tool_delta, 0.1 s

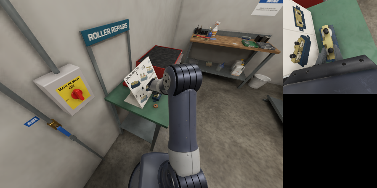R 145 595 602, 28 82 51, 89 -2 -46, 26. Base. Camera 669, 0 72 70, 100 0 0

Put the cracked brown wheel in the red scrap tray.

R504500494500500500500 B500500500
